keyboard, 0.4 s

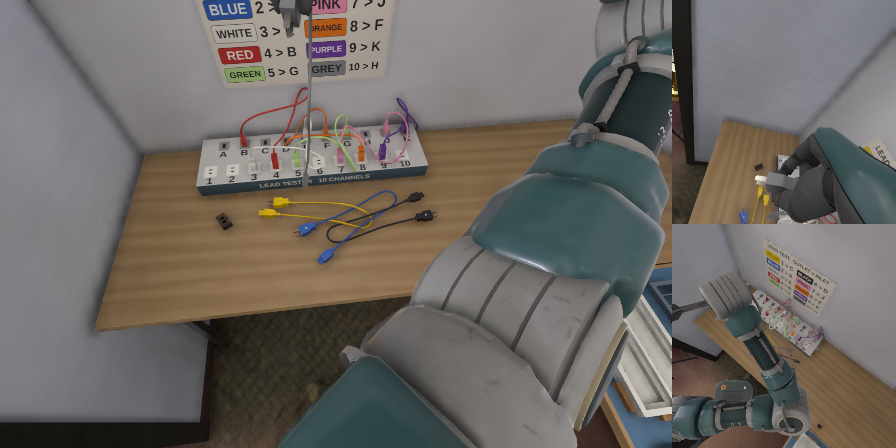R -45 139 354, -5 99 -16, -97 0 26, 2, tips 12 34 125, 16 57 126, 7 45 63, -10 43 56, -22 42 50. Base. Head -45 57. Camera 693, 0 84 54, 100 0 0

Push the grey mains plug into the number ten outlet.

> x2
